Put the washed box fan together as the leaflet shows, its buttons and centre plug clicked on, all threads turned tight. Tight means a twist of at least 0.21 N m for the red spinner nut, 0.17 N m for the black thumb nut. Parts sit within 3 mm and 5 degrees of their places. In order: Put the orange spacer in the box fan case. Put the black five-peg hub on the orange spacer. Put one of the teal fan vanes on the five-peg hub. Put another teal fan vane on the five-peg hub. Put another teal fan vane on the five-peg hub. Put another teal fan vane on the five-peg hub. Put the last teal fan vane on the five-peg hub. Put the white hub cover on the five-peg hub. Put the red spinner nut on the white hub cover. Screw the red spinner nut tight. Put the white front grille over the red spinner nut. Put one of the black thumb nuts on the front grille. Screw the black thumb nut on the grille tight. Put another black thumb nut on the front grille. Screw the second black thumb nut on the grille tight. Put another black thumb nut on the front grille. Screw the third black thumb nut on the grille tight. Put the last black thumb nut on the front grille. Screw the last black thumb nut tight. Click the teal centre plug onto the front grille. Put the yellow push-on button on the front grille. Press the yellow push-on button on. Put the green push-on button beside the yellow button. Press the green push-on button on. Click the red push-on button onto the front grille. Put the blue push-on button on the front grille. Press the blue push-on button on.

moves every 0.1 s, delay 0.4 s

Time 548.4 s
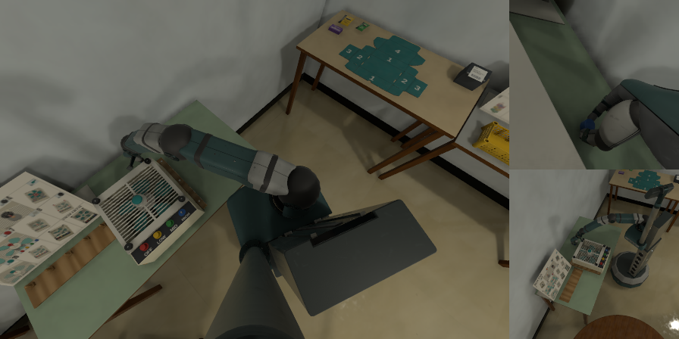C570 R350702335507600498406507534006t515531624i516562625m507543569e446602305

hold
R501498500t502514496i502487496m500501498
R503488498t502515496i502486496
R505474495i502486495m500501499
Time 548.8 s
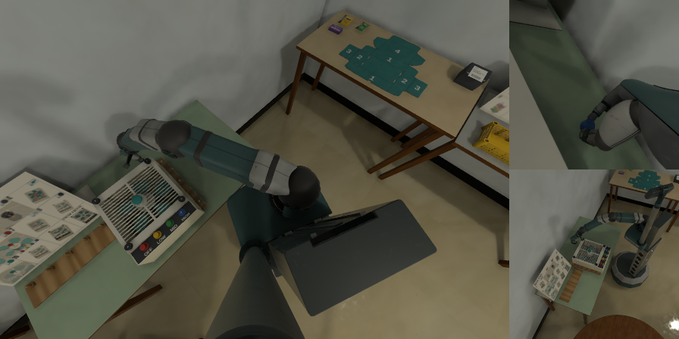C570 R350698335507600497406507534006t515531624i516562625m507543566e446598305

R509461491500499500500
R512453488
R518453483500498500500
R524458477500497500500
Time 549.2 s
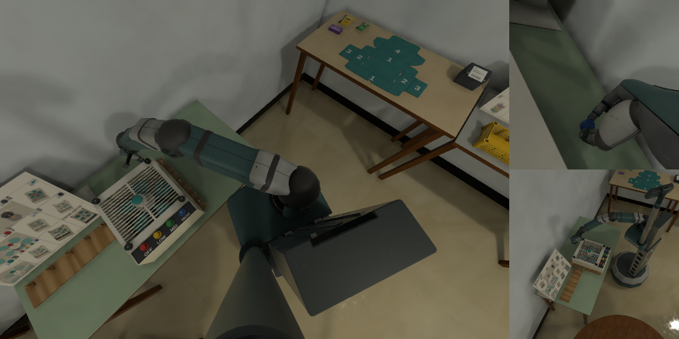C570 R351696335507600497406507534006t516532624i516562625m507544563e447596304

R531469470500497499500
R536479466500496499500
R538489463500496499500
R539496462499496499500
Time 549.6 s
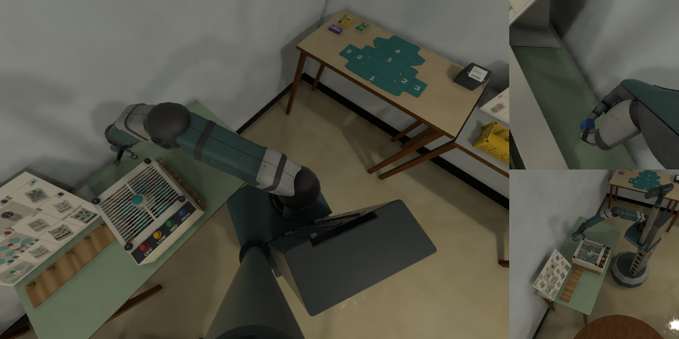C570 R356678330506600498406506532007t516531624i516562625m507545563e452577301

R540500460499495499500
R540500460500494499500
R540500460500494499500
R540500461499494499500
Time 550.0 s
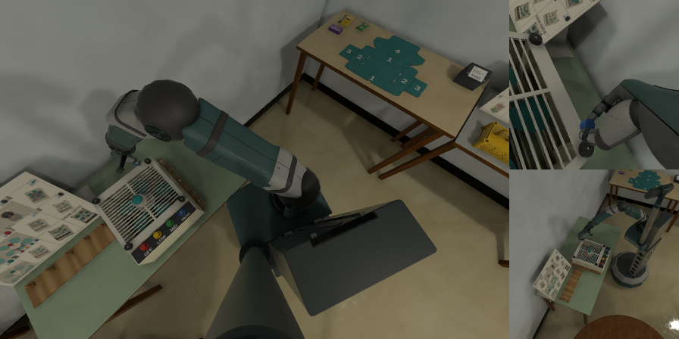C570 R370668316506600499404506527007t516531624i516562625m507545563e462558294

R539501460499494499500
R539500460500493500500
R539500460500492500500
R539501460500492499500
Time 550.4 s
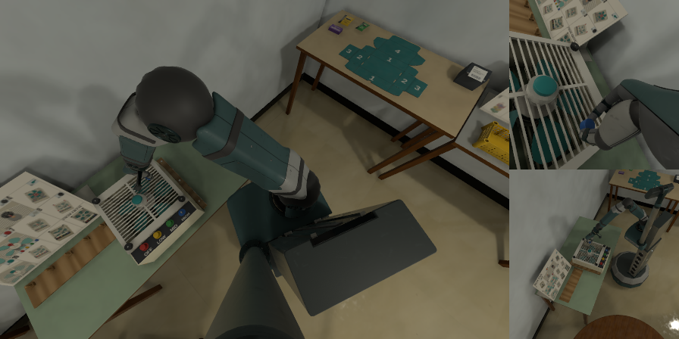C570 R387668300506600499402506519007t516531624i516562625m507545563e470548287

R538503461499492499500
R536504463499492499500
R528508471500493499500
R519510480500495500500
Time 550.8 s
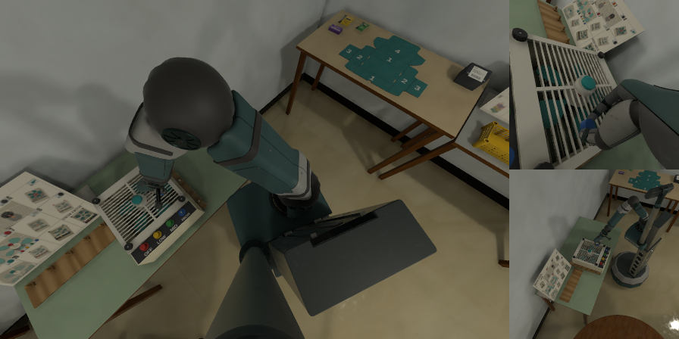C570 R404668284506600500401506509007t516531624i516562625m507545563e479541281

R509508489
hold
hold
hold
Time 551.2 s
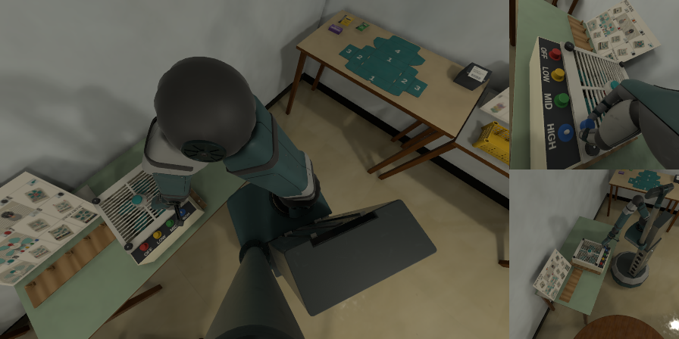C570 R418670271507600500400507498007t516531624i516562625m507545563e484537276

hold
hold
R500503500
R500507501
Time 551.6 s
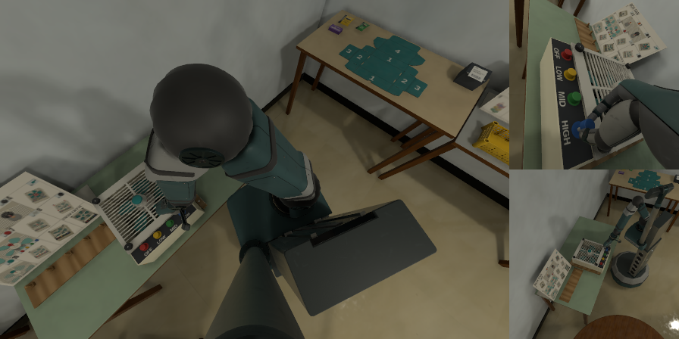C570 R421672268507600500400507496007t516531624i516562625m507545563e484538274

R500508501
R500506501
R500504500
R500504500
R501505500
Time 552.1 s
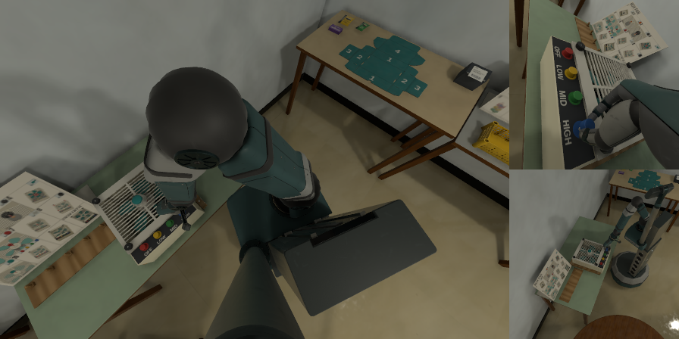C570 R421674268507600500400507496007t516531624i516562625m507545563e482538274

R501505500
hold
hold
hold
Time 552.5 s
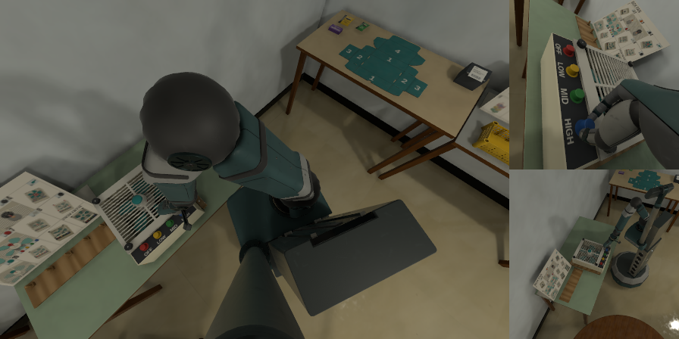C570 R421676268507600500400507496007t516531624i516561625m507545563e480540274

Rt501508498i501493498
Rt500501500i500499500
Rt500498500i500502500
Rt500496500i500504500
Rt500496500
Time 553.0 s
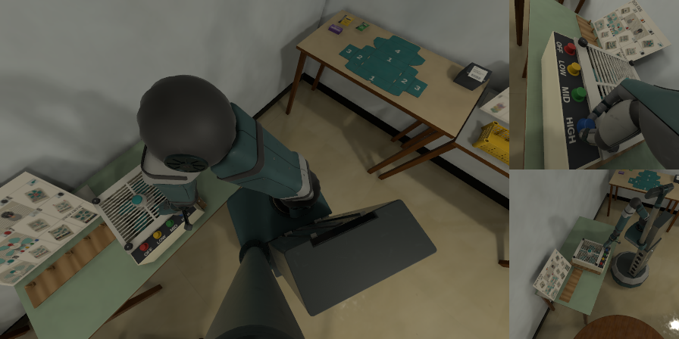C570 R421677268507600500400507496007t516531624i516561625m507545563e479541274

hold
Rt500498500i500502500m500499505
Rm500499506
R501497500500500502500m500500507
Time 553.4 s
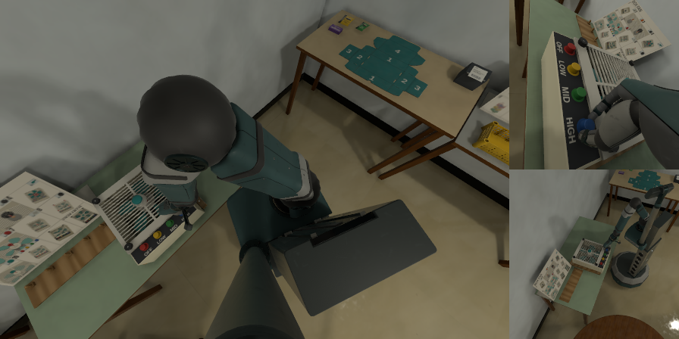C570 R421677268507600500400507496011t516528624i516565625m507545563e479541274

R503490500500500505500i499501500m500500506
R509489500500500506500t499498500i499502500m500500502
R516493500500500504500m500500502
R516499500t500498500m500500502
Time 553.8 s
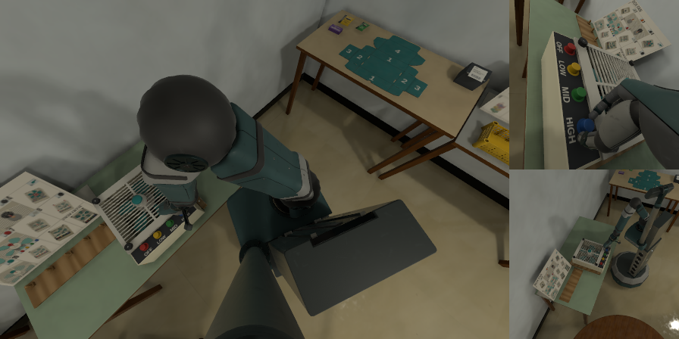C570 R421677268506600500400506496014t516526624i516567625m507543568e479541274

R509504500t500499500i500501500
R503507500m500500502
R501508500
R501511500
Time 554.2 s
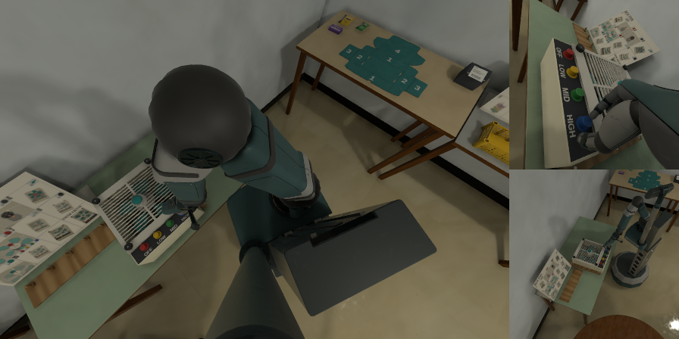C570 R425673268500600500400500496017t515524624i515569625m507544572e483538274

R502514500
R502516501i500502501
R503518501
R504519501i500504502
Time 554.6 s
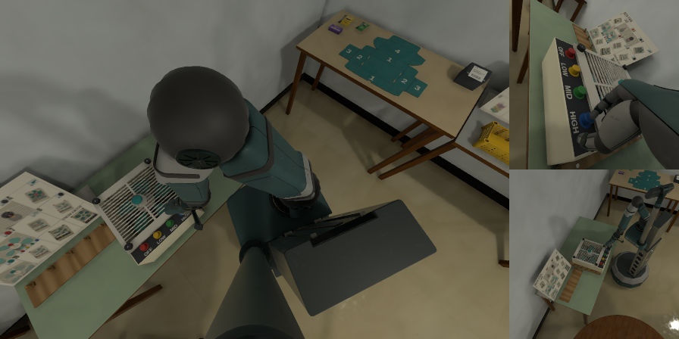C570 R426674268498600500400498496017t515524624i515569625m507543574e482538274

R498501500500500500500t500499500i500507503
Ri500508504
Rt500499500i500506502
Ri500499500
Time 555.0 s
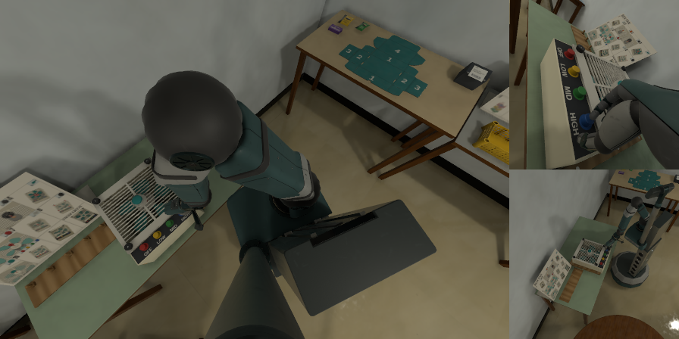C570 R425675268496600499400496496016t515524624i515566623m507543574e480539274

hold
Rt500501500i500495499
R500498501
R499495501i500494499
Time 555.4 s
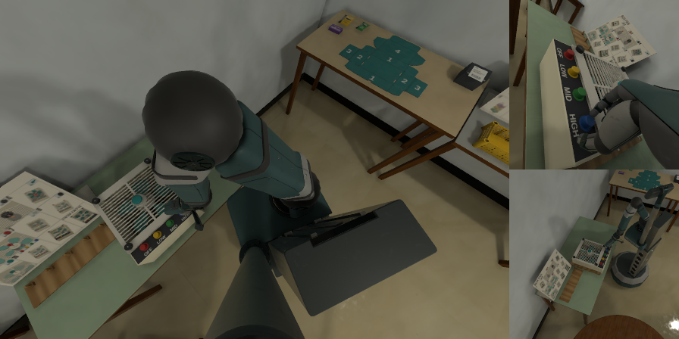C570 R425675268495600499400495496021t515523624i515575627m507544574e481539274

R495496501t500502500i500494499
R488501500t501506499i501492498m500500498
R488506499t501509498i501491498m500500497
R494510500t500501500i500499500m499500500
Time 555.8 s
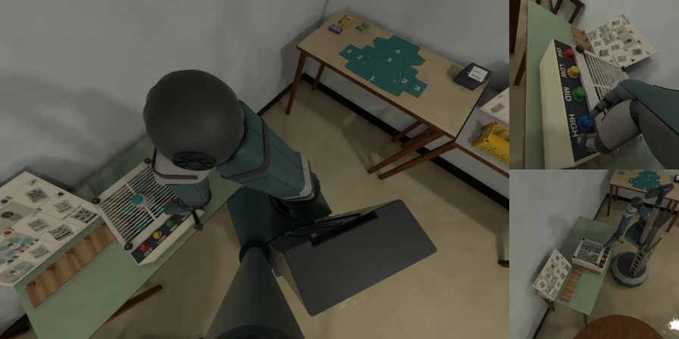C570 R425674268496600500400496496018t515524624i515571626m507544574e481539274

R499508500t499497501i499505501m499500502
R501504500t499495501
Rm500500501
Rt500501500i500501500
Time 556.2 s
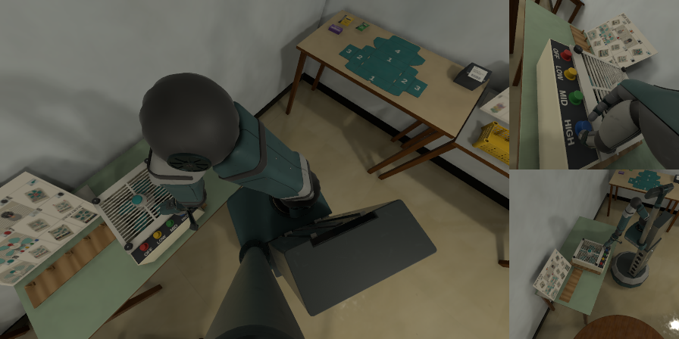C570 R421675268496600500400496496007t516530623i516562624m507544572e480540274

Rt500506500i500496500
Rt500505500i500496500
Rt500505500
Rt500499500i500496500
Ri500496500
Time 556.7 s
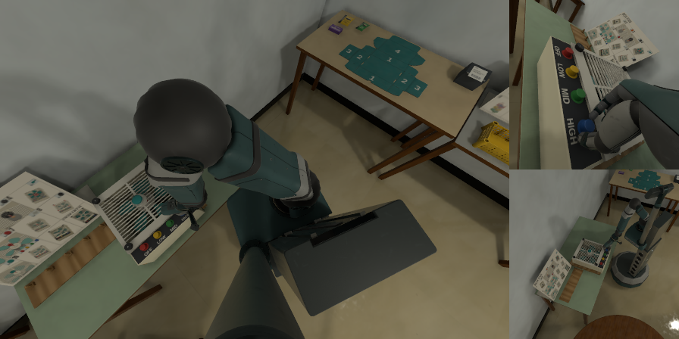C570 R421677268496600500400496496015t515526624i515568625m506544574e478541274

Ri500498500
Rt500505499i500498499
Rt501509498i501494498m500500497
Rt501512497i501491497
Rm500500497
Rm500500497
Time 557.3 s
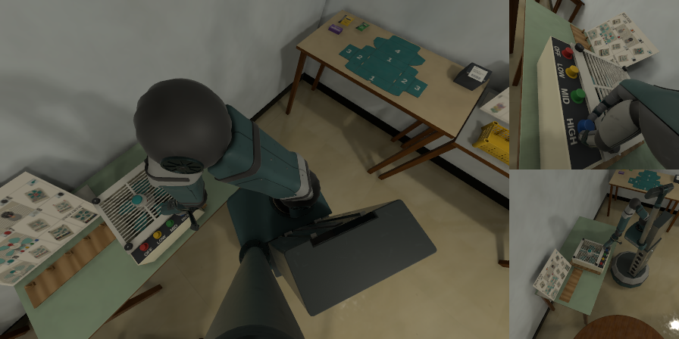C570 R421677268496600500400496496008t515530624i516562625m506543574e478541274

Rm500500497
Rm500500497
R500498500m500500497
hold
R499497500m500500497
hold
